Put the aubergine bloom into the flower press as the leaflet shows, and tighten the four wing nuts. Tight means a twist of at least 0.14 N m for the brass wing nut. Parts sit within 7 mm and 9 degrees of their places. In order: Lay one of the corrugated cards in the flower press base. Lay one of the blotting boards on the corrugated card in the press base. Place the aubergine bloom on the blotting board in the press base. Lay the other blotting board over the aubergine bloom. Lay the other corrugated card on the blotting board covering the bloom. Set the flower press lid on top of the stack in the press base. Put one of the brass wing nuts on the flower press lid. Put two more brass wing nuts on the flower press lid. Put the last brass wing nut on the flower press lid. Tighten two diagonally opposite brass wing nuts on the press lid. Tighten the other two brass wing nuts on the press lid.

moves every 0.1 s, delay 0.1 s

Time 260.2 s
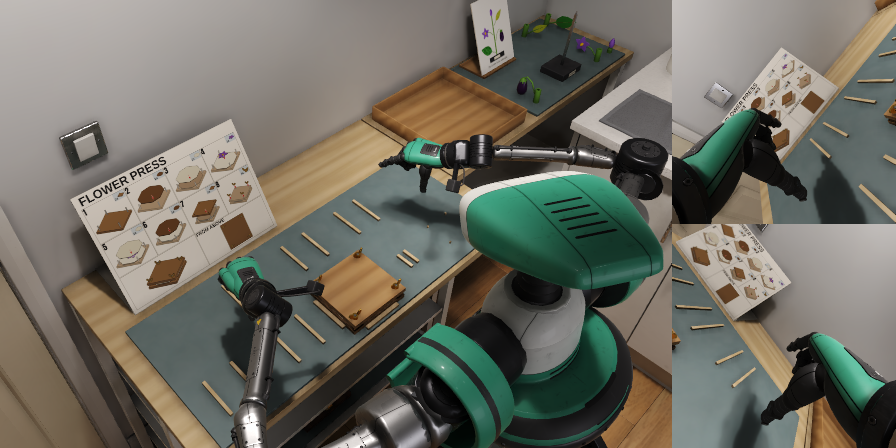C545 R542749538471591530416461538072t515488623i515605624m506544574r490540566l478539560e661714504 L451749452471591530535539415071t515512623i515395624m506457574r490460566l478461560e475709332

R501499501500503501500
hold
R500500500
hold
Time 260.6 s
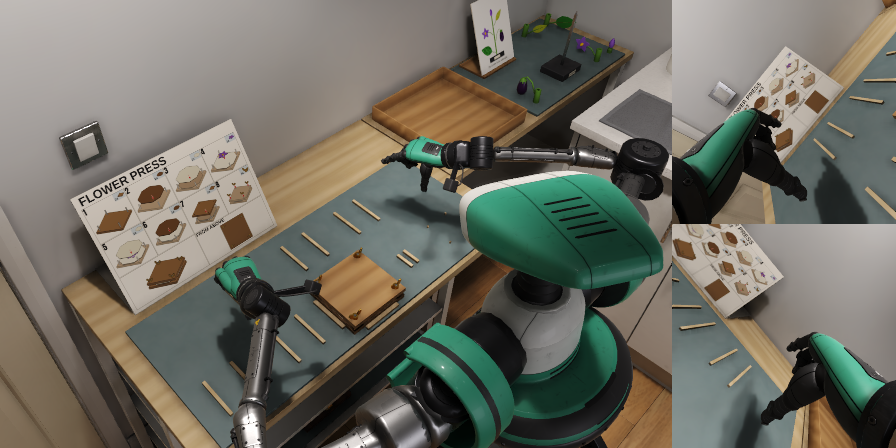C545 R543749539471591531418460541072t515488623i515605624m506544574r490540566l478539560e661714504 L450748452471591531535540415071t515512623i515395624m506457574r490460566l478461560e475709332

hold
hold
hold
hold
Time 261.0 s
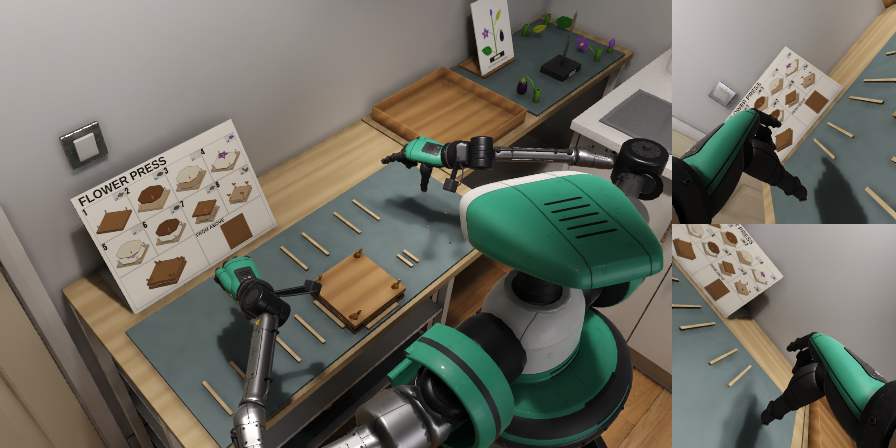C545 R543749539471591531418460541072t515488623i515605624m506544574r490540566l478539560e661714504 L450748452471591531535540415071t515512623i515395624m506457574r490460566l478461560e475709332

hold
hold
